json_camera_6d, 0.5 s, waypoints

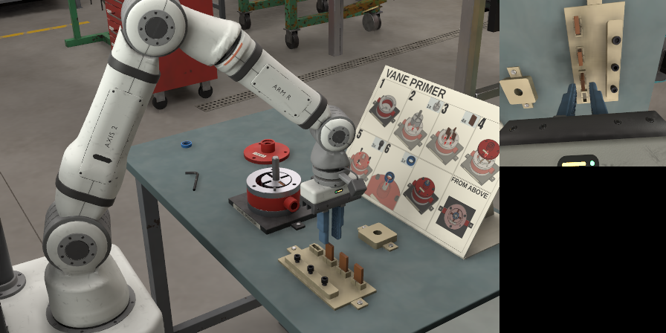R 157 132 1305, 4 90 44, -86 26 -44, 20. Camera 1632, -4 -89 -45
{"arm": {"position": [0.157, 0.132, 1.305], "rotation": [0.509, 0.363, -0.780, -0.860, 0.255, -0.442], "gripper": 0.020}}

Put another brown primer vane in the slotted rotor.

{"arm": {"position": [0.157, 0.146, 1.314], "rotation": [0.509, 0.362, -0.781, -0.860, 0.256, -0.441], "gripper": 0.020}}
